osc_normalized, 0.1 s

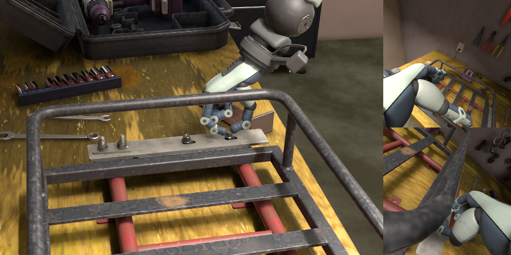R 524 -140 977, 3 21 -98, 83 -55 -9, 0, tips 13 30 91, 16 47 93, 6 38 52, -8 37 47. L 517 160 1351, 33 -78 -53, -86 -48 17, 81, tips 13 10 103, 18 -89 104, 3 -89 105, -11 -90 102. Camera 1046 505 1470, -50 -71 -50, -83 56 2

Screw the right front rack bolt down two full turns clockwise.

[0.000, 0.000, 0.000, 0.000, 0.000, 0.000, 0.90, 0.000, -0.015, 0.000, -0.003, 0.015, -0.001, 0.000, 0.000, 0.000, 0.000, 0.000, 0.000, 0.000, 0.000, 0.000, 0.000, 0.000, 0.000, -1.00, 0.000, 0.000, 0.000, 0.000, 0.000, 0.000, 0.000, 0.000, 0.000, 0.000, 0.000, 0.000]
